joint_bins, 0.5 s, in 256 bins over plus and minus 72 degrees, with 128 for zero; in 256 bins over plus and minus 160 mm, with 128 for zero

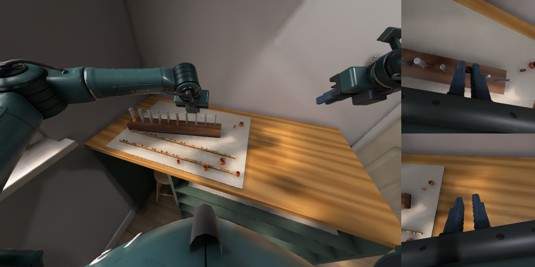R joints 126 79 -102 120 -99 76 42, 473 -349 232, 64 0 -76, 0 -100 0, 15. L joints 100 22 -96 94 -117 72 73, 581 34 128, 61 -7 -79, -10 -99 1, 10. Torso joints 265. Base. Head 1 42. Camera 113 2 418, 74 2 -67, 3 -100 0

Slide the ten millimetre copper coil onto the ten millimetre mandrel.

128 128 128 128 128 128 128 35 126 128 127 128 126 127 129 1 128 128 128 128 128 128
